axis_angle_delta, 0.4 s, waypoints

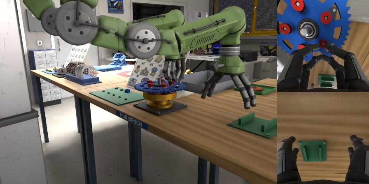R 458 -403 961, 0 0 -100, 16 99 0, 126, tips 19 -81 143, 18 80 143, -18 81 143, -18 -81 143. L 555 -125 983, 0 0 -100, 100 -9 0, 10, tips 19 12 144, 18 -14 144, -18 -5 146, -18 5 146. Base. Camera -272 -695 1183, 70 67 -25, 69 -72 -3

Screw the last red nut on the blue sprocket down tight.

right position: 0.1 0.0 0.0; rotation: -0.36 0.93 -0.04 0.1; thumb: 0.0 -0.1 0.0; index: 0.0 0.1 0.0; middle: 0.0 0.0 0.0; ring: 0.0 0.0 0.0
left position: -0.5 0.4 -0.9; rotation: 0.01 0.01 -1.00 16.5; gripper: 0.0; thumb: -0.1 -1.5 -0.6; index: 0.0 2.6 -1.2; middle: 0.0 3.0 -1.9; ring: 0.0 -3.0 -1.9
base: 0.0 0.0 0.0
